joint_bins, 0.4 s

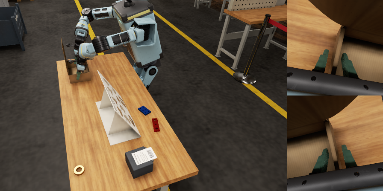R joints 99 29 -109 98 -121 65 -99, 522 -125 859, 33 -1 -94, 0 -100 1, 35. L joints 108 23 -123 96 64 -54 87, 527 121 853, 35 0 -94, 1 -100 0, 34. Torso joints 479. Base. Camera 532 1650 1810, -28 -74 -62, -94 33 3

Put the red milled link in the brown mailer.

144 138 143 137 172 153 138 80 149 134 146 129 203 100 80 92 129 128 128 128
